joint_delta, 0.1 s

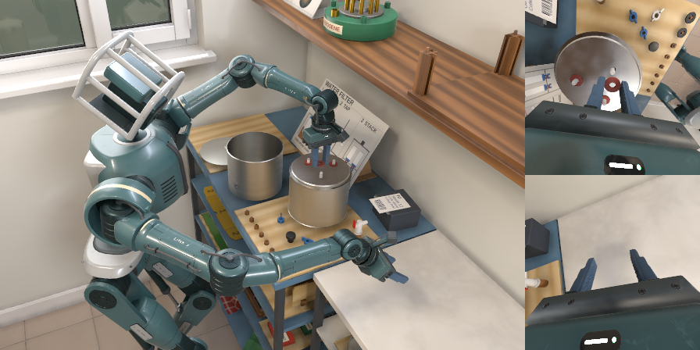R joints 83 28 -86 56 -107 38 15, 755 -182 134, 72 25 -65, 33 -94 0, 60. L joints 121 22 -120 69 -57 86 -23, 554 159 242, 0 1 -100, -88 -48 0, 27. Torso joints 381. Base. Camera 452 -1111 1108, -5 81 -59, 100 6 0

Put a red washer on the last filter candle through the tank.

L498500499494498501495490
